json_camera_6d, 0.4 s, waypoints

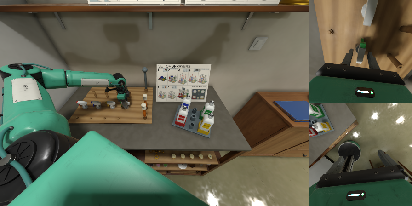R 514 71 201, 0 70 72, 87 35 -34, 110. L -221 4 789, -1 70 72, 1 -72 70, 46. Base. Head 29 46. Camera 1488, 0 -70 -72
{"right": {"position": [0.514, 0.071, 0.201], "rotation": [0.486, -0.627, 0.609, 0.874, 0.349, -0.339], "gripper": 0.110}, "left": {"position": [-0.221, 0.004, 0.789], "rotation": [-1.000, -0.012, 0.003, 0.010, -0.718, 0.696], "gripper": 0.046}, "base": [0.000, 0.000, 0.000], "head": [0.508, 0.799]}

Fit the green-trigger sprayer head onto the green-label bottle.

{"right": {"position": [0.514, 0.071, 0.201], "rotation": [0.486, -0.626, 0.610, 0.874, 0.350, -0.338], "gripper": 0.110}, "left": {"position": [-0.221, 0.003, 0.790], "rotation": [-1.000, -0.011, 0.003, 0.010, -0.718, 0.696], "gripper": 0.000}, "base": [0.000, 0.000, 0.000], "head": [0.507, 0.799]}
